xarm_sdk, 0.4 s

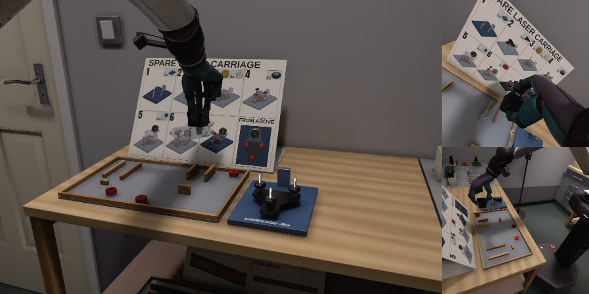R 713 -37 168, 0 0 -100, 99 17 0, 36, tips 15 21 124, 25 72 125, 7 72 125, -10 42 56, -22 41 51. Camera -26 -503 388, 83 46 -33, 48 -88 -2
arm.set_servo_cartesian([712.6, -37.0, 167.7, 179.9, 0.0, 99.6])
arm.set_gripper_position(316)
arm.move_thumb(15.1, 21.3, 124.2)
arm.move_index(24.7, 71.7, 125.3)
arm.move_middle(7.3, 72.4, 125.2)
arm.move_ring(-10.4, 42.2, 56.2)
arm.move_little(-22.0, 41.4, 51.1)

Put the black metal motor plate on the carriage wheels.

arm.set_servo_cartesian([712.4, -37.5, 175.1, 179.4, 0.8, 99.4])
arm.set_gripper_position(186)
arm.move_thumb(20.3, 62.4, 107.2)
arm.move_index(21.2, 49.5, 119.0)
arm.move_middle(5.3, 52.1, 117.4)
arm.move_ring(-10.6, 42.4, 56.1)
arm.move_little(-21.3, 40.5, 51.7)
